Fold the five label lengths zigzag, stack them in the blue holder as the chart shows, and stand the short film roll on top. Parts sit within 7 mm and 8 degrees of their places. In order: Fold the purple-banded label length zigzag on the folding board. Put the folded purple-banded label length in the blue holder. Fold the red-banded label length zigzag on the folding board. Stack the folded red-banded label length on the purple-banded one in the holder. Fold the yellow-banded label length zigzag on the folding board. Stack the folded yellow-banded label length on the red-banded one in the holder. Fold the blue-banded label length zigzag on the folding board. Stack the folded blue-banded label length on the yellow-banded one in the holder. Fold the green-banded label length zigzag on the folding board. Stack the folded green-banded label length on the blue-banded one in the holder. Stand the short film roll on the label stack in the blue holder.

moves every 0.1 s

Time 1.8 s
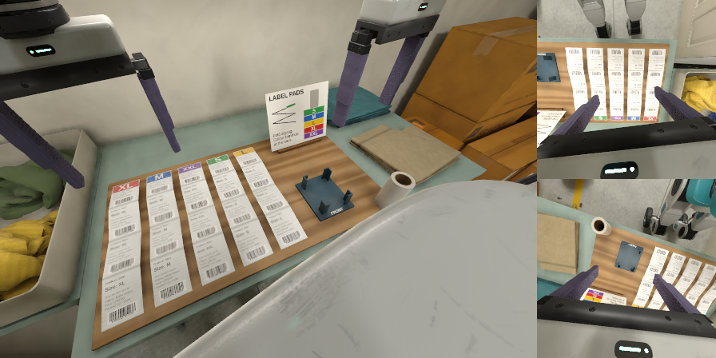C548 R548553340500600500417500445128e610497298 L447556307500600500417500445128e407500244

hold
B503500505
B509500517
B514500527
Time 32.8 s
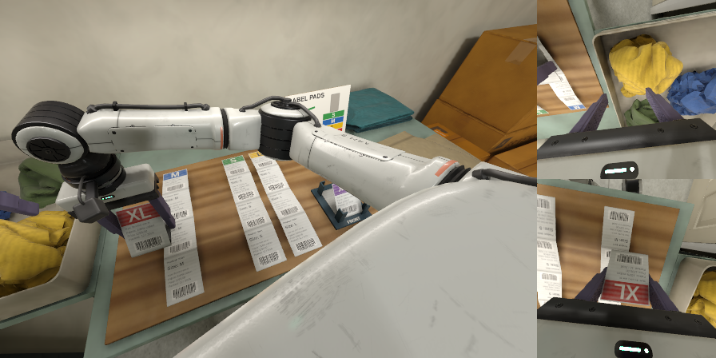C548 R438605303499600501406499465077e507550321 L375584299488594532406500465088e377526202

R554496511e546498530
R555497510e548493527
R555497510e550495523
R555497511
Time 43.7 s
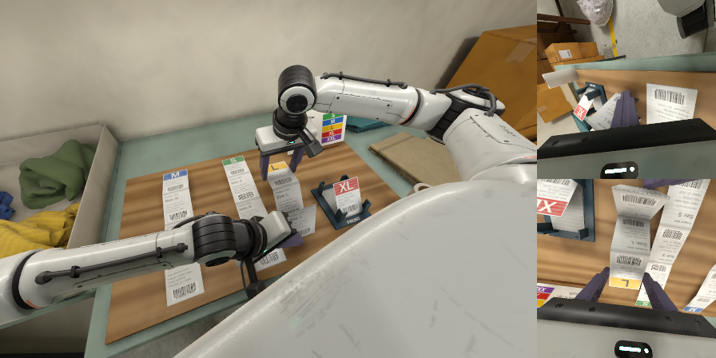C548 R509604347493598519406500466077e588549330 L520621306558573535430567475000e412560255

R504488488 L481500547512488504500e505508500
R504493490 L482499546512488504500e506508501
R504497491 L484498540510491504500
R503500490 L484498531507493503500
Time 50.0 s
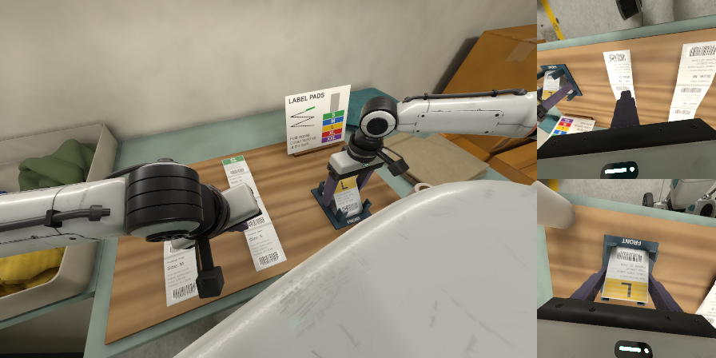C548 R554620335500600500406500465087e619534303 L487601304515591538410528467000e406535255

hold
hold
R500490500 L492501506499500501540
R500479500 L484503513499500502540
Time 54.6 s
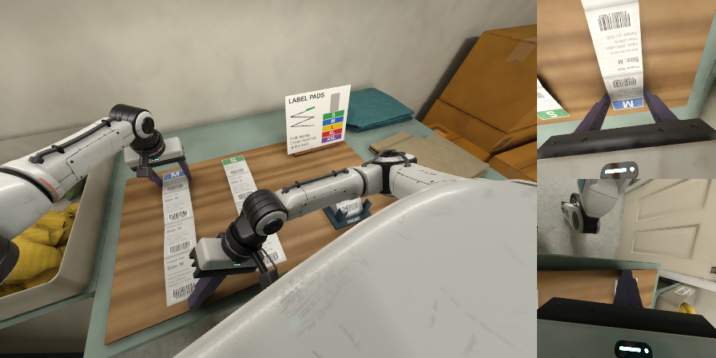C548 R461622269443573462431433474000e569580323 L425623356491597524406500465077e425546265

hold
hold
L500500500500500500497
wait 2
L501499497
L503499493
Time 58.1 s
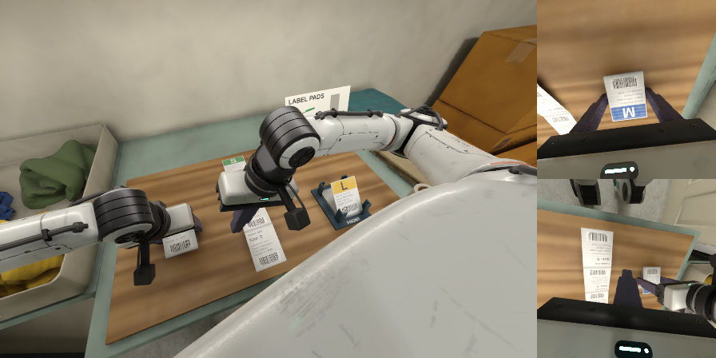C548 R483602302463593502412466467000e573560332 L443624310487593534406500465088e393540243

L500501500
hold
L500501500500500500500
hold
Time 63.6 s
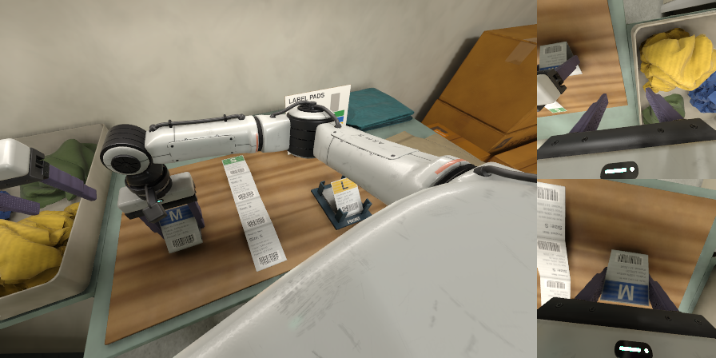C548 R449617310499600501406500466077e522555329 L398584308489594532406500466088e380524216

R543485510
R547487511
R549489511
R549490511
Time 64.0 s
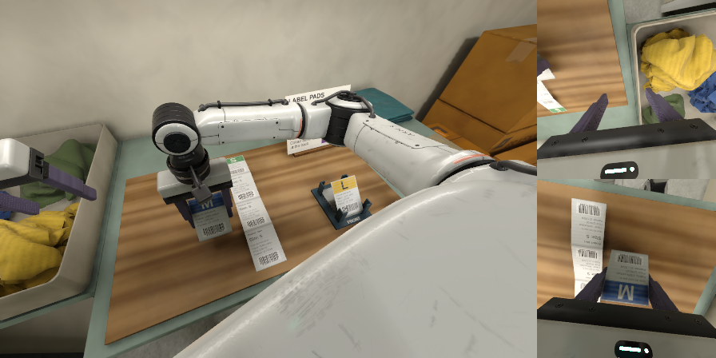C548 R469611314499600501406499466077e541554335 L398584308489594532406500466088e380524216

R550490511e549491507
R550490511
R550490511
R550490511
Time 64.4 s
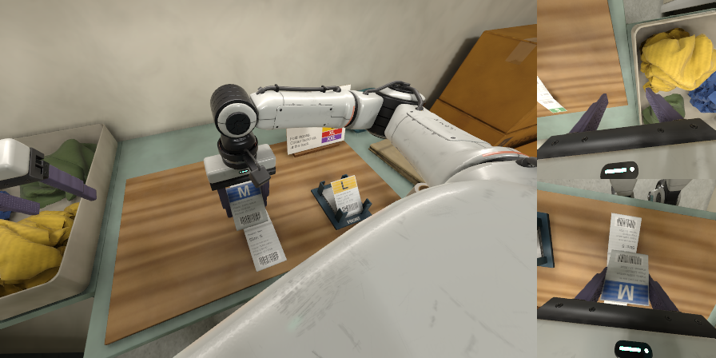C548 R490607319499600500406499465077e563551336 L398584308489594532406500466088e380524216

R549490512
R549490511
R549490511
R549490511
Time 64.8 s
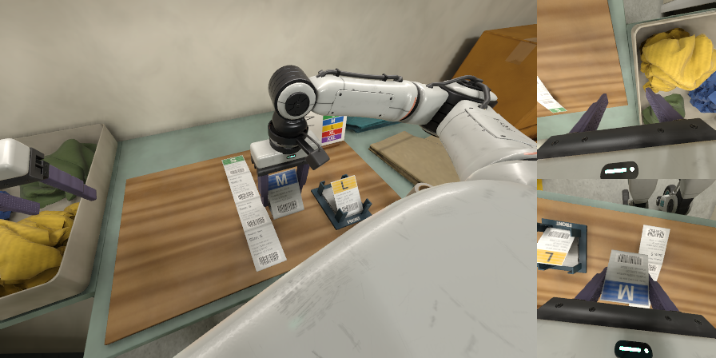C548 R512602324499600500406499466077e587546330 L398584308489594532406500466088e380524216

R550490511
R550491511
R549492512
R549494512
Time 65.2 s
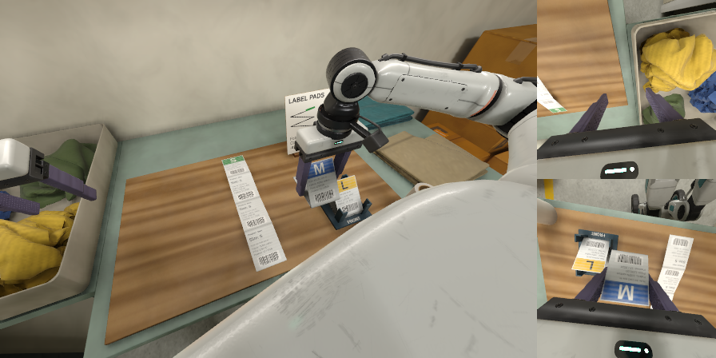C548 R534598329499600500406499465077e608540317 L398584308489594532406500466088e380524216

R549498511
R543506509
R534514507
R520520505
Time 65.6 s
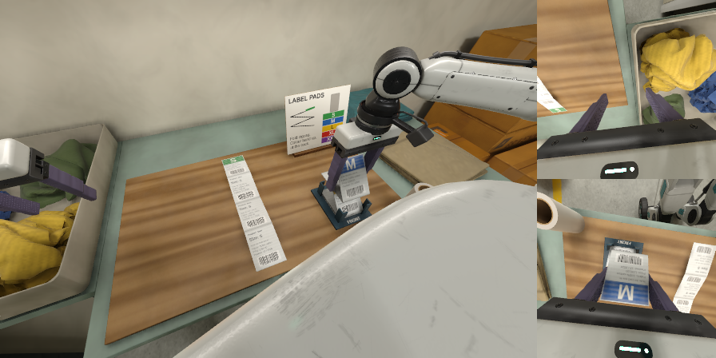C548 R552601333500600500406500465077e621533301 L398584308489594532406500466088e380524216

R509521503
R503516501
R501509500
R500503500500500500500
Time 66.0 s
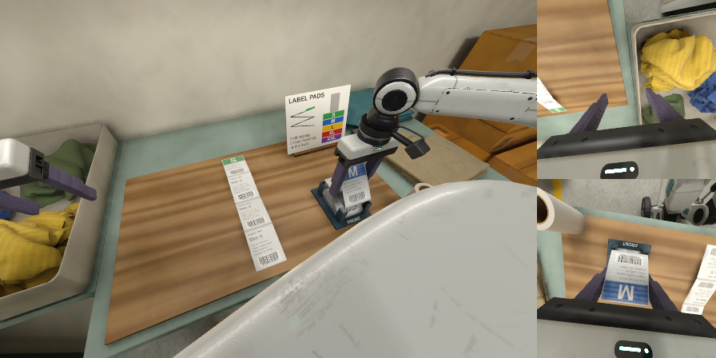C548 R555607333500600500406500465077e621532299 L398584308489594532406500466088e380524216

R500501500
hold
hold
hold
R500504500
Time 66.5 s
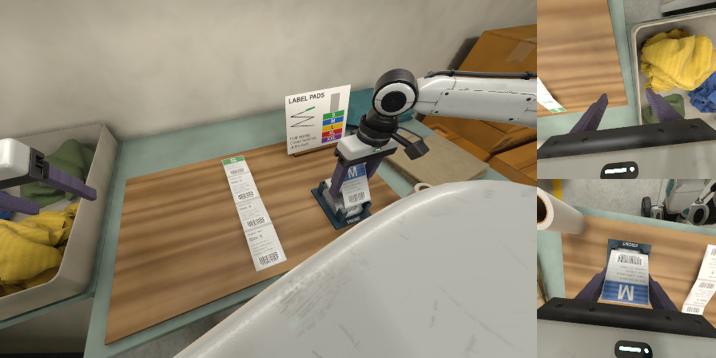C548 R555608333500600500406500465077e621532299 L398584308488594532406500466088e380524216

R499509500500499500500
R499513500
R500515500
R500516500
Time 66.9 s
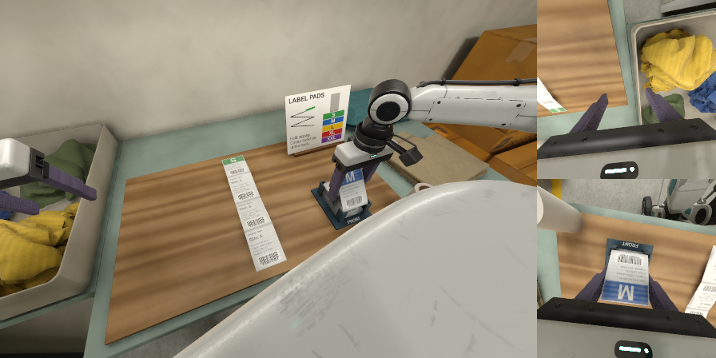C548 R555613334500600500406500465077e621533300 L398584308489594532406500466088e380524216

R500517500500500500510
R500514501
R500510500
R500505500
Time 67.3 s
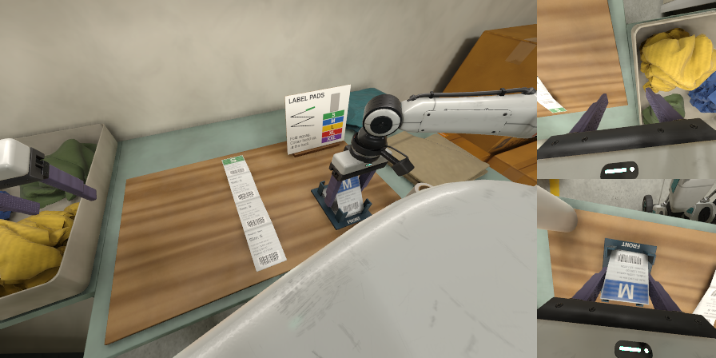C548 R555619334500600500406500465087e620534302 L398584308489594532406500466088e380524216

hold
hold
R500500500
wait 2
R500490500 L510500497500500499460
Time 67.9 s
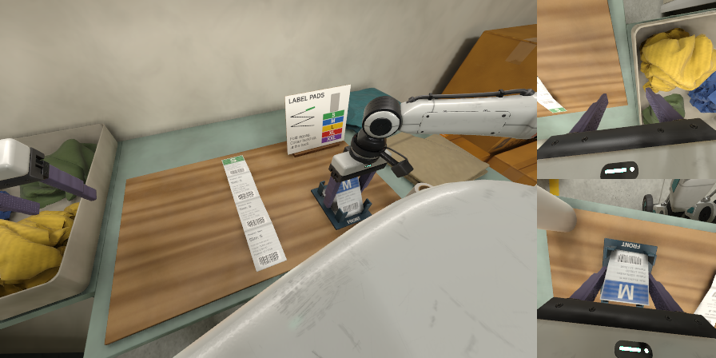C548 R555619333500600500406500465087e620533302 L398584308489594532406500466088e380524216

R500480500 L521500495500500498460
R500470500 L532500493499501496460
R500463500 L540500491498502493500
R500456500501500500500 L547501488497502490500
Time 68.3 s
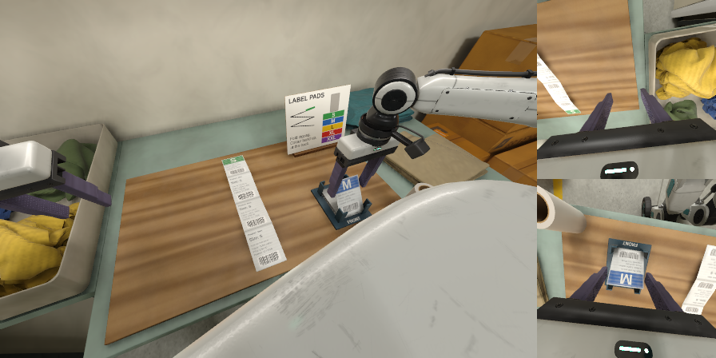C548 R555605334500600500406500465087e621532299 L413584304496595530406507467055e381524217

R498452500502500501500 L552502487497502489460e502498506
R491454504 L555505487497503487460
R481463510501500501500 L556508487497503486460
R467485516502500500500 L555512487496503485460
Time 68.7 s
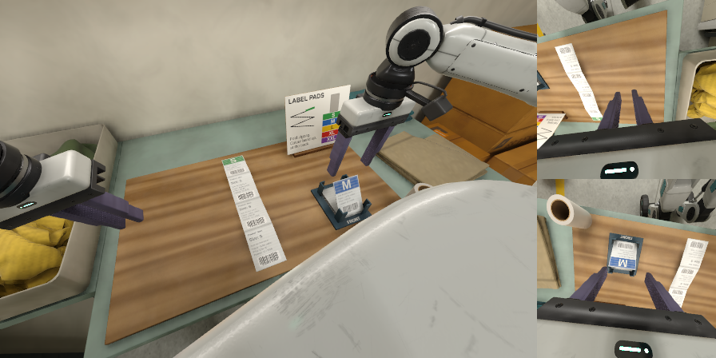C548 R549587337498600503406500465087e619533303 L437587298516595526408524470015e381526220

R457505520503501500500 L554515488496504484475
R453514522503500501500e465514540 L552518488496504484500
R453516522503500502500 L552520488496504484500
R454515522503500502500 L552520488497503485500
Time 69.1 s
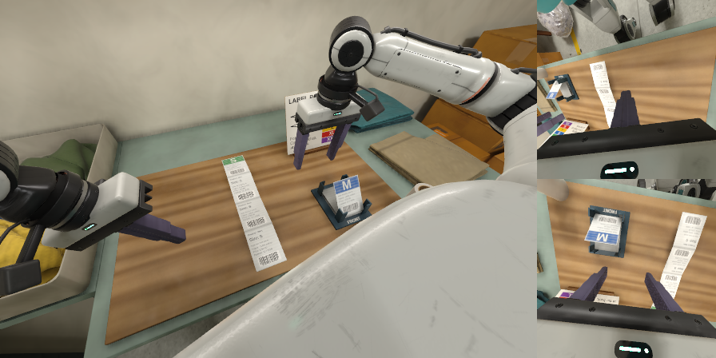C548 R529593346497600507406500465087e604540320 L461595293539590518414543473000e383534225

R454516522503500501500 L551520488497503485500e505523510
R453516523503500501500 L551520488497503485500e507522512
R453516522504500502500 L550520488497503486500e509525513
R454516522504500502500 L549520488497503488500
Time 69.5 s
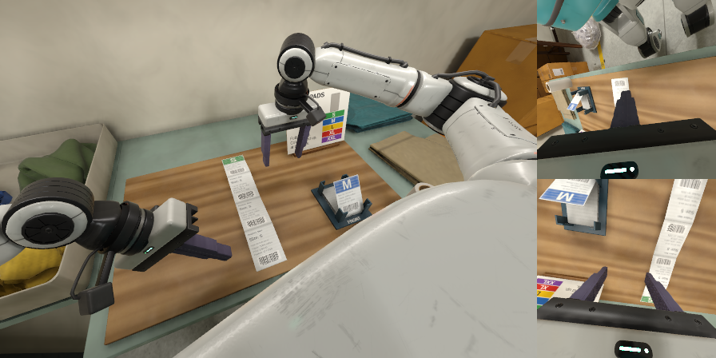C549 R509599355496599511406500465087e586546331 L483604288558581512423559474000e386544231

R454515522504500502500 L547519489498502490500
R454516522503500502500 L540519490498501492500
R454516523503500501500 L532516492499501494500
R455515523503500501500e457504506 L521515495499501496500
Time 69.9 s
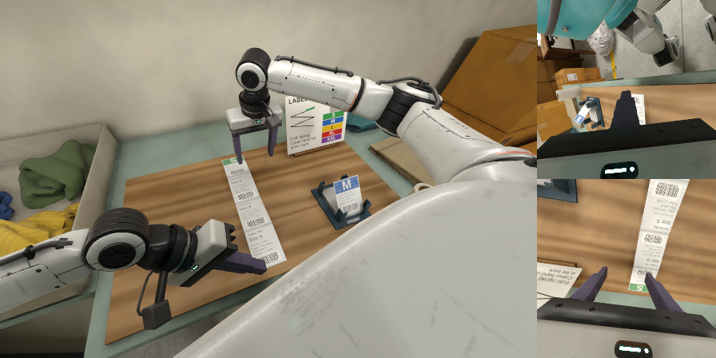C548 R489606365495599515406501465087e566550336 L499612283566574508429566474000e391555237

R457514521503500502500e461503503 L512512497
R463513519e465503501 L505507499500500499500
R470514515502500501500
R480513511
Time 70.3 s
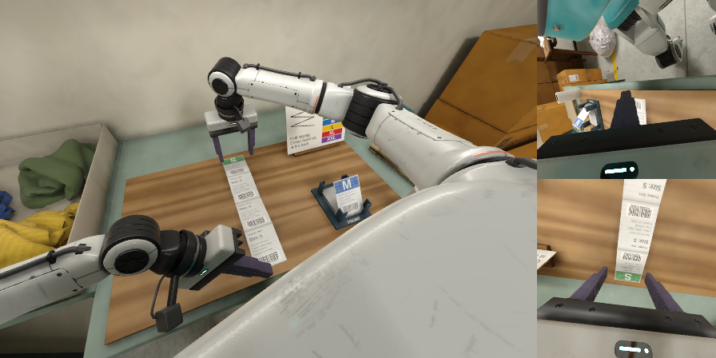C548 R474612372494598517406500466087e550551337 L502614283567573508430567474000e393558237

R489512506 L500499500
R496508503
hold
hold
hold
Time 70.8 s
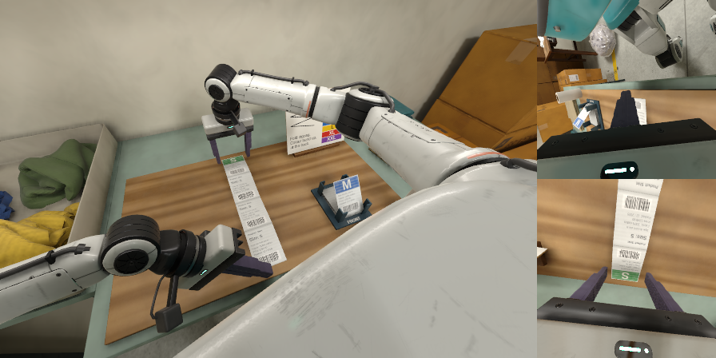C548 R472614373494598517406500465087e547552336 L502614283567573508430567474000e393558237

R500507500 L500507501
R501515500 L501514501500501500500
R501518499501500500500 L500516501
R500516500 L500515502
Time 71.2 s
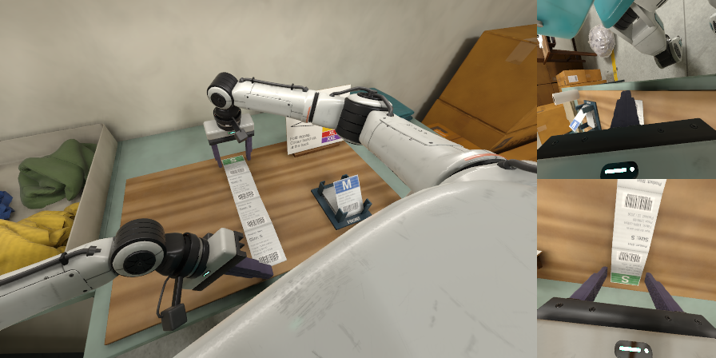C549 R472620373494598518406500466087e547555336 L502619283568573507430567475000e394560237

R500512500 L499512501
R499507500 L500508500
R500503500
hold
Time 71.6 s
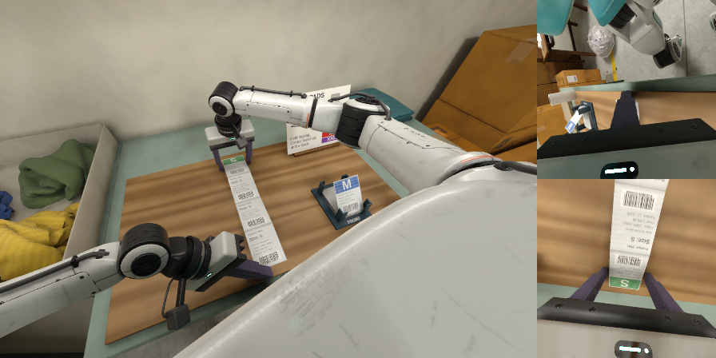C548 R472623373494598519406500466087e547556335 L502622284568573508430567475000e394562237

R500500500500500500487
R500500500
hold
hold
hold
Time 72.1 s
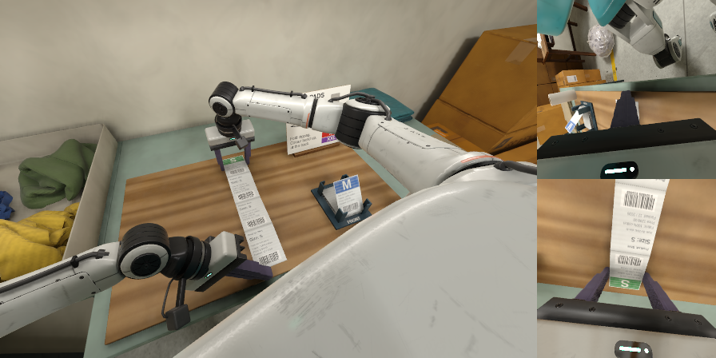C548 R472623373494598519406500465077e547556335 L502622284568573508430567475000e394562237

hold
R501500497
R503499493
R505498488
R506496484
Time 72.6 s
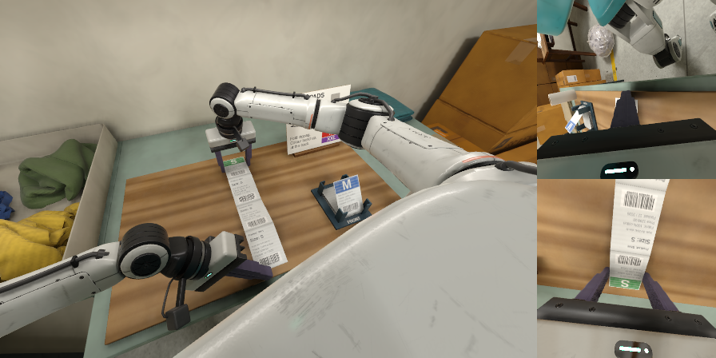C548 R473623370494598519406500466077e550557335 L502622284568573508430567475000e394562237

R508494477 L500502500
R511492472e518497501
R513489467e519495501
R514486463499500500500 L499502501501499501500
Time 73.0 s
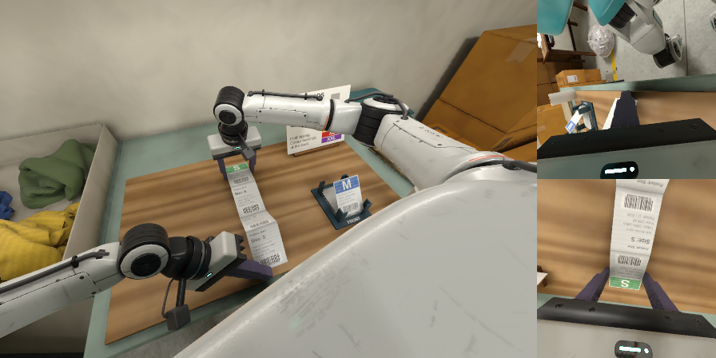C548 R478619358493598519406500466077e557556336 L502622284568573508430567475000e394562237

R514482461 L498501505505495502500
R514478463 L495499513509491504500e496492499
R511474469 L491498525511489504500
R509474475 L488498533511489504500
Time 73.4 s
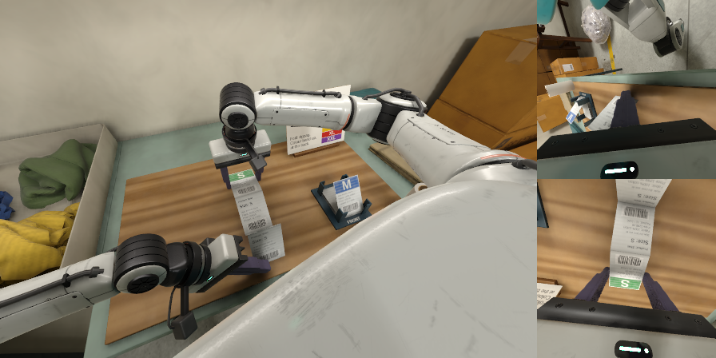C548 R484610342493598519406500465077e562554336 L500622289563574523430567475000e393560236

R507477480 L484500540511489505500
R506482484 L482501545512488505500
R504488488 L482499547512488504500
R503493490 L482497546512489504500e507510503
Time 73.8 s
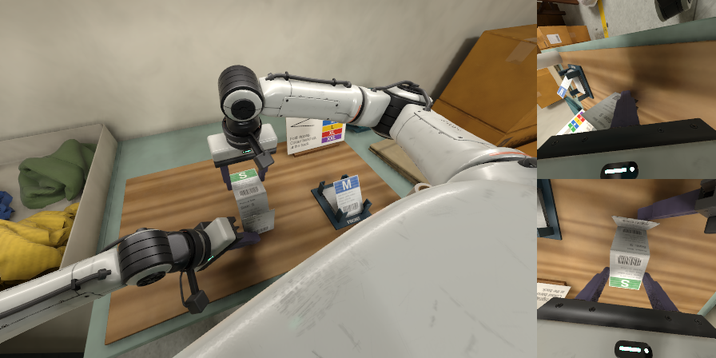C548 R486601335493598519406500466077e563551336 L493621308552572546430567474000e395564236

R503497490 L483499540510490504500e507508504
R504500490 L484499531508492503500
R504504490501500500500 L480497510506495502500
R503507490503500501500 L474493490504497502500
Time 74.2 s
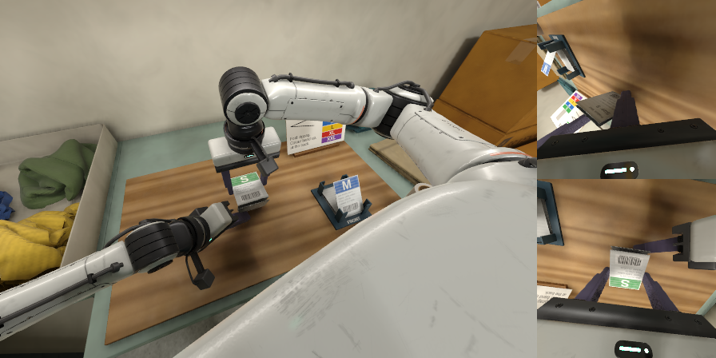C549 R488601331493598519406500466077e563551336 L485621320543568560430567474000e396567235

R503512491505500502500 L473487473500498507500
R503517492506500502500 L475481463496499512500e482473489
R502524495505500502500 L477475462493501515500e485463498
R501529497504500502500 L477473465490502515500e488460502
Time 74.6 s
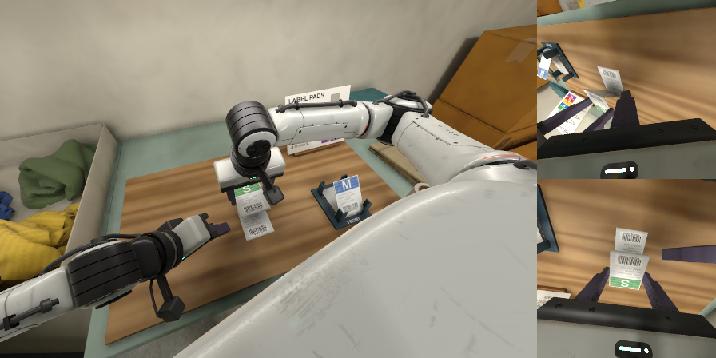C548 R489609327490596527406500465077e565555335 L473613307531575558421555471000e388557229

R501531498 L478475472489503514500e493459506
R500530499500500500511 L480479477488503513500
R500524500e502506498 L485484483488503511500
R500517501498500499500 L491489488489503509500
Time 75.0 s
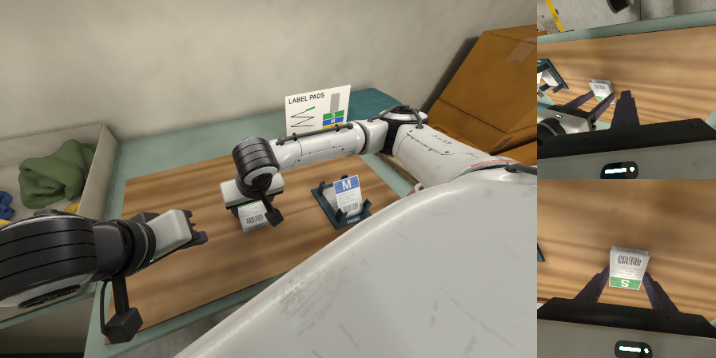C548 R489621327490595528406500466087e566560333 L465603297518588544412534467000e386542232

R500510501491500497500 L496494494493502506500
R500506500485500495500
R500504500482500493500
R500503500483499494500
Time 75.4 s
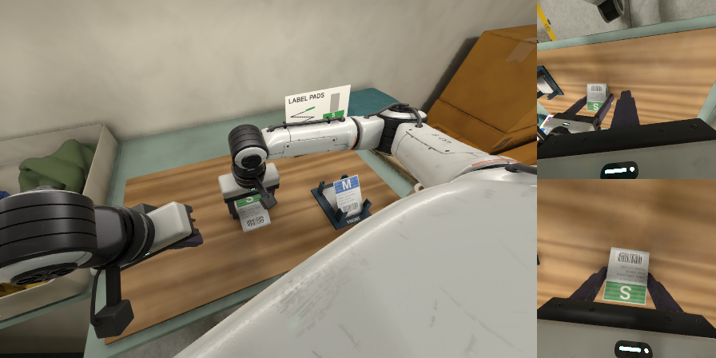C548 R489624327497600509406500466088e565560334 L464601295514591538410527467000e388539235

R500502500490500497500
R500502500497500499500
hold
R500501500500500500487
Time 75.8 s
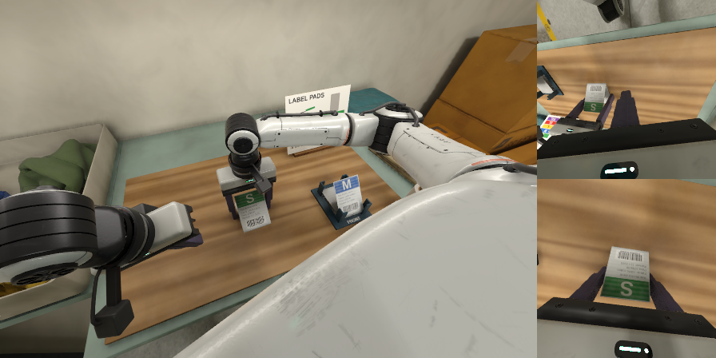C548 R489624327500600500406500465088e564560334 L464601295514591538410527467000e388539235

L500500500
hold
hold
hold
hold
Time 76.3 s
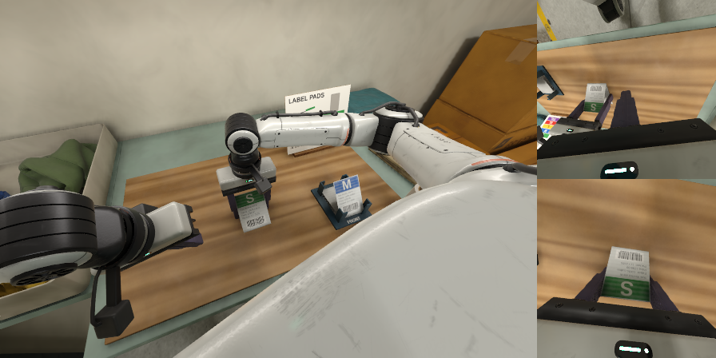C548 R489624327500600500406500466077e564560334 L464601295514591538410527467000e388539235

R500501500500500501497
hold
hold
R501493500500500500500
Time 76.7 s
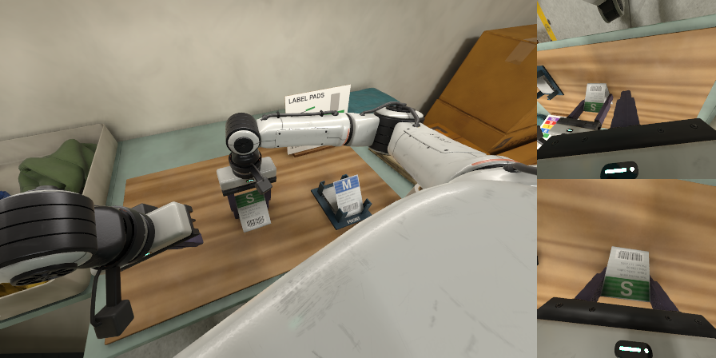C548 R489624327500600500406500466077e564560334 L464601295514591538410527467000e388539235

R504484500
R513476501
R523473501
R534473501
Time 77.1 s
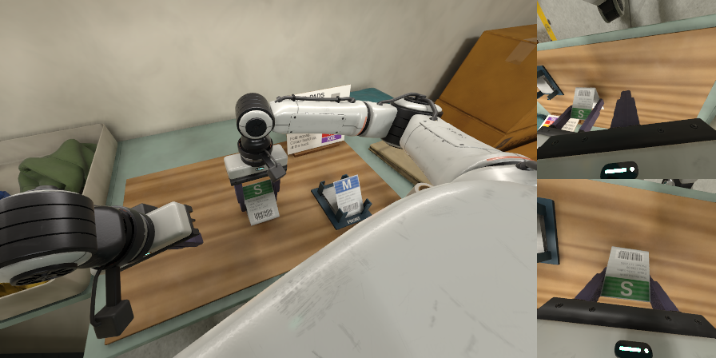C548 R496613327499600500406499466077e569555334 L464601295514591538410527467000e388539235

R544474501
R548474502
R549474502
R550475502
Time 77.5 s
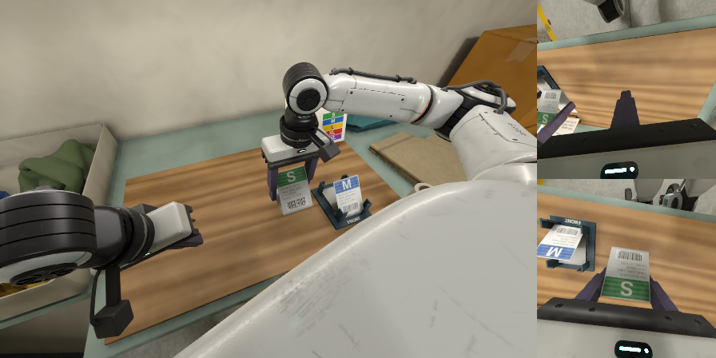C548 R517602328499600500406499466077e589548329 L464601295514591538410527467000e388539235

R550477502
R552483502
R553490502
R552497502
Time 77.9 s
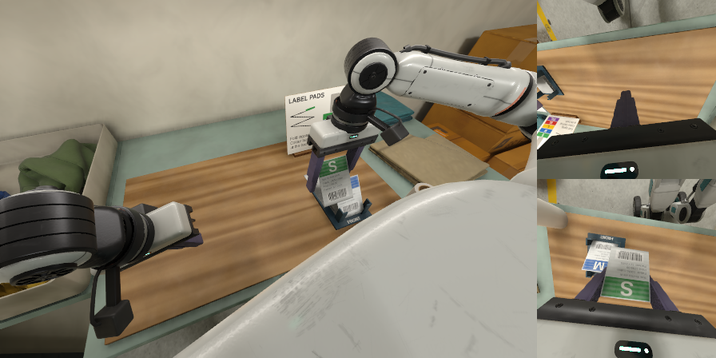C548 R540596329499600500406499465077e611539314 L464601295514591538410527467000e388539235

R548502502
R538504506
R527506510
R512511514
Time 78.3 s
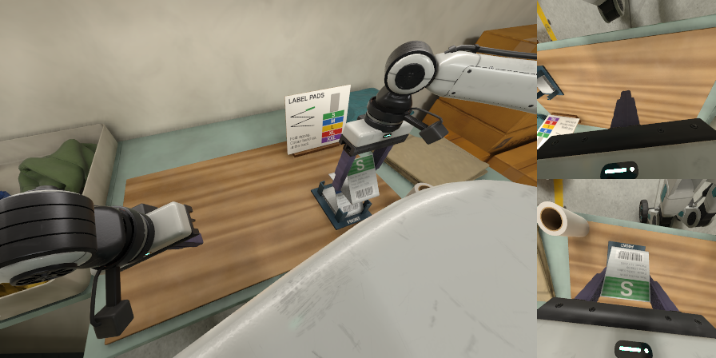C548 R555598332499600500406499466077e622531298 L464601295514591538410527467000e388539235

R501516514
R497520509
R498521503
R500515501
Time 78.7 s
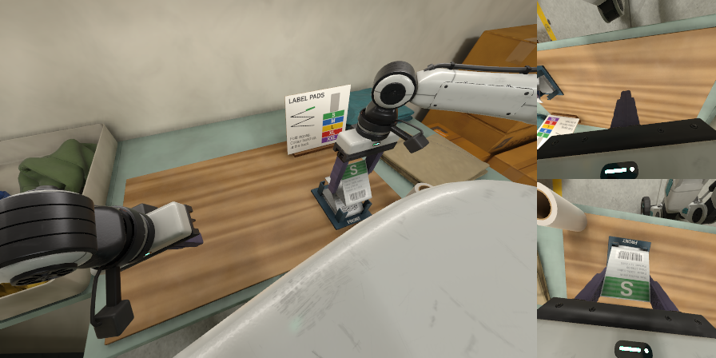C548 R554606335500600500406500466077e621532301 L464601295514591538410527467000e388539235

R500509500
R500504500
hold
hold
R500504500
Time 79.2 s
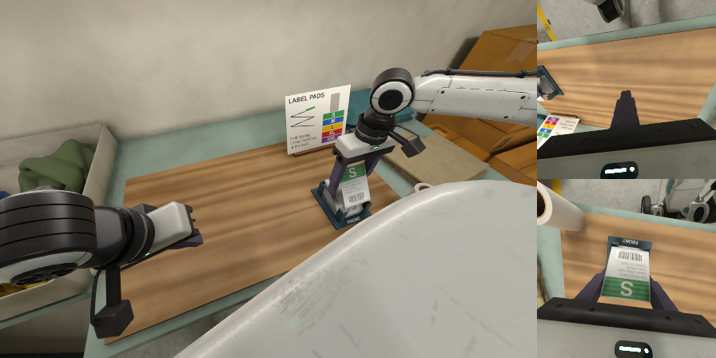C548 R554608335500600500406500466077e621532301 L464601295514591538410527467000e388539235

R500508500500499499500
R500512500
R499514500
R500515500
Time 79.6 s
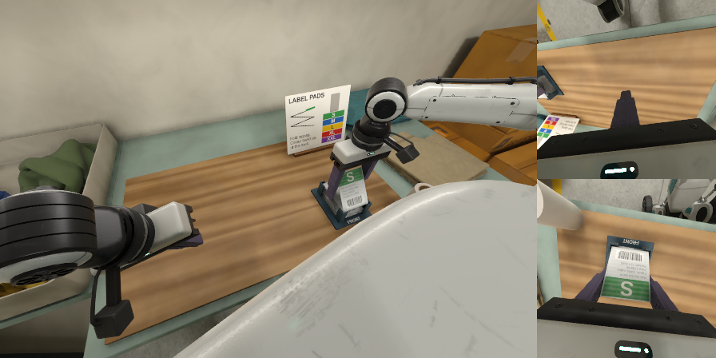C548 R554613335501600500406501465077e620533302 L464601295514591538410527467000e388539235

R500515499500500501510
R500513500
R500510500
hold
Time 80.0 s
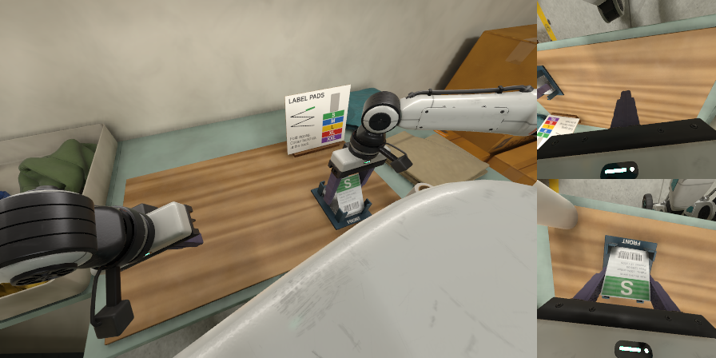C548 R554618335500600500406500465087e620533302 L464601295514591538410527467000e388539235

R500501500
hold
hold
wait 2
R500491500
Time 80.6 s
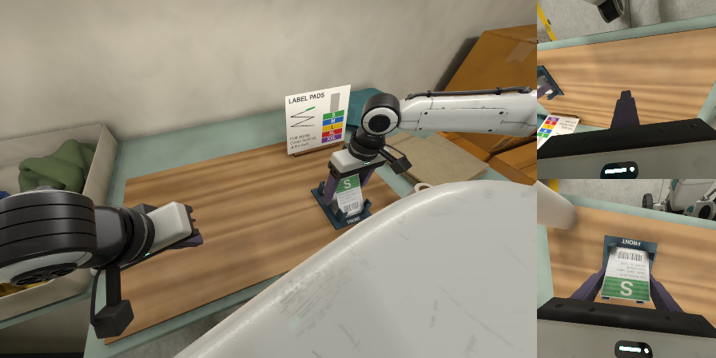C548 R554618335500600500406500465087e620533302 L464601295514591538410527467000e388539235

R500480500
R500471500
R500465500
R501458499
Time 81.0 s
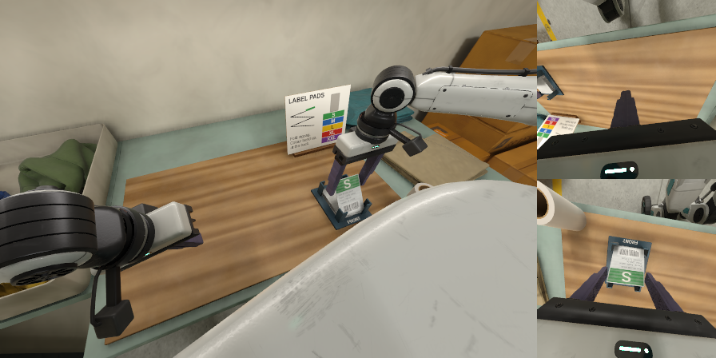C548 R554605335500600500406500465087e621532300 L464601295514591538410527467000e388539235

R504455495500500499500e504501495
R511460485
R519468477500500500503
R530482474
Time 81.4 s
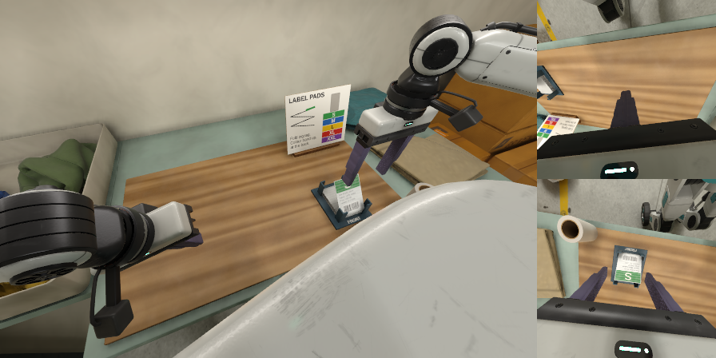C548 R560588328500600501406500465087e625530293 L464601295514591538410527467000e388538235

R539496476e518489445
R545502485
R548502494
R548502499499501499500
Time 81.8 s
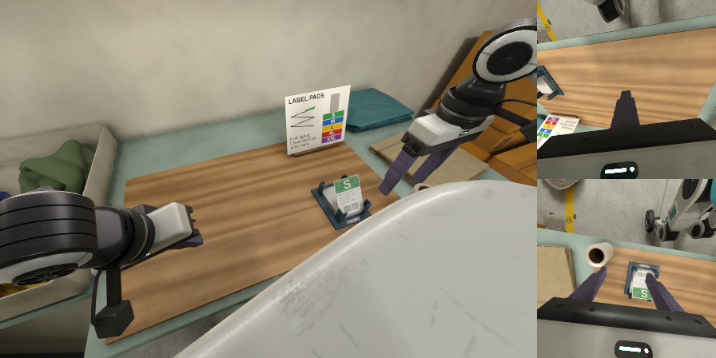C548 R580589322500600500406500465090e631526269 L464602295514591538410527467000e388539235

R545503502
R540504504
R533504503e500502483
R522505502
